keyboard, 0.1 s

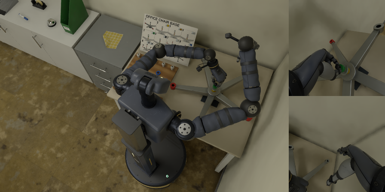R 443 1124 832, 0 100 0, 65 0 76, 96, tips 15 -12 123, 21 106 124, 4 106 125, -13 107 122, -28 104 102. L 316 1352 771, 0 100 -1, -63 1 78, 2, tips 16 -35 123, 16 -60 125, 7 -45 63, -10 -43 56, -22 -41 51. Base. Camera 2300, -9 88 46, 99 11 0

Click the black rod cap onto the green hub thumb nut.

L> f1 x2
